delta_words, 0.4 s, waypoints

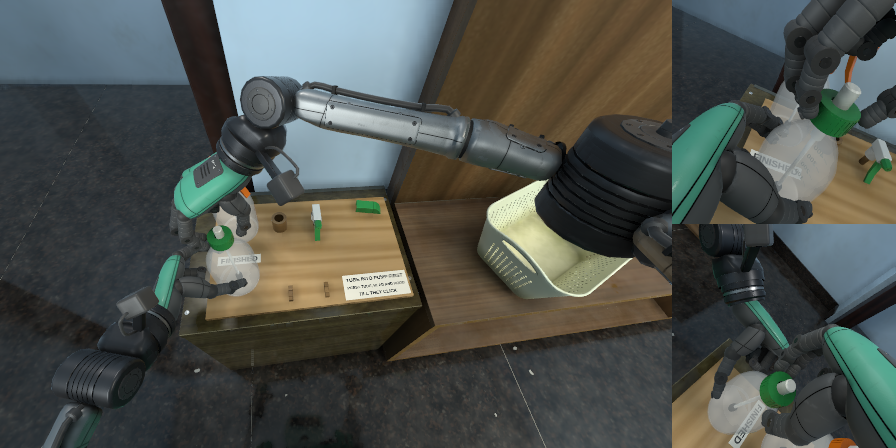R -142 376 231, 0 100 0, -93 0 -37, 41, tips 15 19 125, 24 74 125, 7 75 126, -10 40 65, -21 39 59. L -149 466 225, 69 53 50, 60 -2 -80, 69, tips 16 -5 124, 23 -90 125, 6 -90 125, -10 -43 55, -22 -42 51. Base. Head -10 25. Camera 976, 7 82 57, 100 -9 0

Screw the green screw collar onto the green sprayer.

R right 0 ccw 48t500500500i500500500m500500500r500501500l500500500 L right 0 tipaway 0 close 15t501480498i499511500m500511499r500500500l500500500 B500500500
